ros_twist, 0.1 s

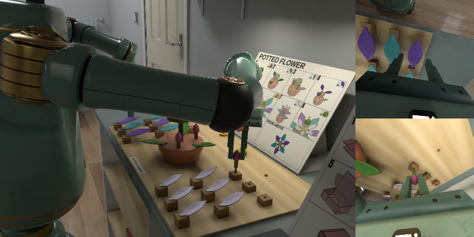R 512 -162 75, -16 -24 -96, 82 -57 0, 18. L 348 303 74, 1 1 -100, 0 100 1, 57. Base. Camera 97 -823 434, 34 88 -32, 93 -36 -1

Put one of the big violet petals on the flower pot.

right_twist: {linear: {x: -0.008, y: 0.003, z: 0.142}, angular: {x: 0.01, y: -0.02, z: 0.09}}
right_gripper: {position: 0.010}
left_twist: {linear: {x: 0.000, y: 0.000, z: 0.000}, angular: {x: 0.00, y: 0.00, z: 0.00}}
left_gripper: {position: 0.057}
cmd_vel: {linear: {x: 0.000, y: 0.000}, angular: {z: 0.00}}
